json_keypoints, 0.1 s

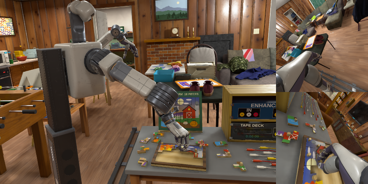R 367 -416 36, -2 -5 -100, 20 -98 4, 3, tips 15 37 124, 24 55 126, 6 56 125, -10 41 59, -22 40 54. L 551 295 446, 0 0 -100, -100 0 0, 96, tips 15 12 123, 21 -106 124, 4 -106 125, -13 -107 122, -28 -104 102. Base. Camera -388 -1172 611, 54 80 -25, 82 -57 -6
{"right": {"points": [370.1, -410.9, 156.3, 365.0, -405.0, 36.0, 369.7, -427.9, 36.9], "thumb": [14.6, 37.1, 124.4], "index": [23.5, 55.3, 125.6], "middle": [6.3, 55.9, 125.5], "ring": [-9.8, 41.3, 59.2], "little": [-21.6, 40.2, 53.7]}, "left": {"points": [550.7, 295.6, 566.4, 492.6, 295.5, 446.4, 608.6, 295.5, 446.4], "thumb": [15.1, 12.0, 123.1], "index": [21.1, -105.7, 124.2], "middle": [4.0, -106.2, 125.3], "ring": [-12.5, -106.9, 121.5], "little": [-28.1, -104.4, 102.2]}, "base": [0.0, 0.0, 0.000]}

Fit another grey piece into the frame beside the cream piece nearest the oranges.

{"right": {"points": [373.0, -410.2, 154.3, 368.3, -405.9, 34.1, 372.2, -425.5, 34.9], "thumb": [15.2, 42.1, 123.1], "index": [23.1, 52.6, 124.4], "middle": [5.9, 53.1, 124.3], "ring": [-9.9, 41.6, 59.8], "little": [-21.4, 40.2, 53.6]}, "left": {"points": [550.7, 295.6, 566.4, 492.6, 295.5, 446.4, 608.6, 295.6, 446.3]}, "base": [-0.1, 0.0, 0.000]}
